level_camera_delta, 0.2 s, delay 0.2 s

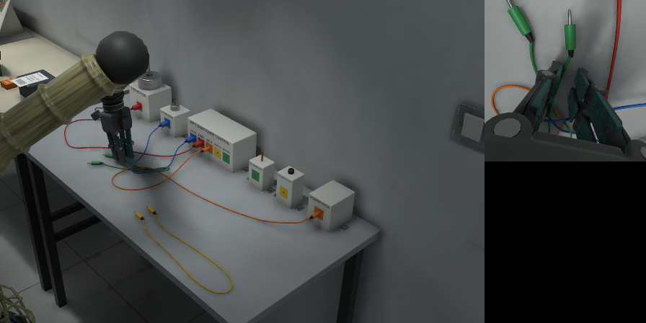R -355 974 1609, 11 99 -9, 62 1 79, 20. Base. Camera 1005, 1 53 85, 100 -2 0

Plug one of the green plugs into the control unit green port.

R499465500499500499509 B500500500
